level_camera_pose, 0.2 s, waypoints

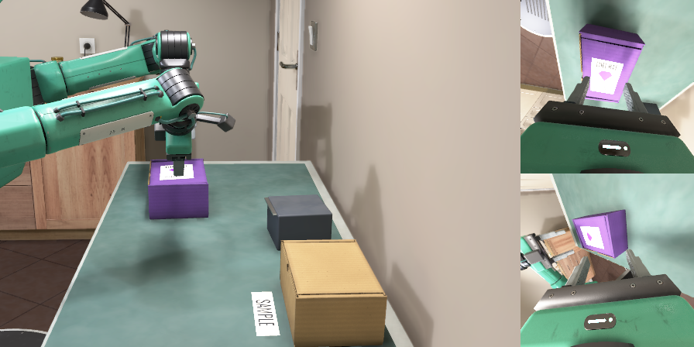R -162 337 1246, -10 71 70, 9 71 -70, 70. L -193 349 1467, 4 97 -24, 99 -1 13, 65. Base. Camera 518, 0 29 96, 100 -2 0
R460584561490571570509571430070 L452587617504597476599499513065 B500500500

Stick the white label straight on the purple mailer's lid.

R459584561490571570509571430070 L450581633504597476599499513080
